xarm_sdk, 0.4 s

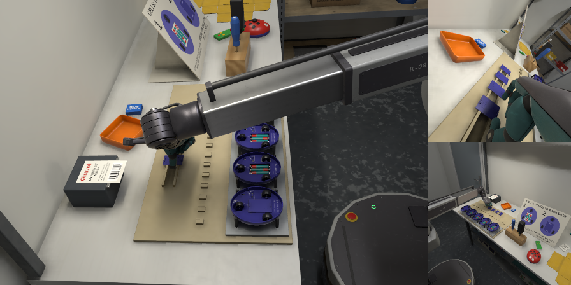R 782 82 40, 0 -1 -100, -3 -100 1, 21, tips 16 20 105, 16 76 105, 6 36 87, -8 32 79, -18 32 70. Base. Camera 546 790 778, 13 -71 -69, -99 -8 -10
arm.set_servo_cartesian([781.6, 82.5, 40.5, 179.7, 0.1, -1.5])
arm.set_gripper_position(195)
arm.move_thumb(16.4, 19.9, 105.4)
arm.move_index(16.5, 76.4, 104.9)
arm.move_middle(6.1, 36.2, 86.8)
arm.move_ring(-8.4, 31.5, 78.5)
arm.move_little(-18.1, 32.2, 70.5)
base.move(0.0, 0.0, 0.0)

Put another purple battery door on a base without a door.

arm.set_servo_cartesian([793.8, 80.2, 32.4, 179.6, 0.0, -0.5])
arm.set_gripper_position(191)
arm.move_thumb(16.5, 19.2, 105.0)
arm.move_index(16.2, 76.3, 104.8)
arm.move_middle(5.8, 35.6, 86.4)
arm.move_ring(-8.5, 31.8, 77.9)
arm.move_little(-17.4, 31.9, 70.3)
base.move(-0.1, 0.1, 0.0)
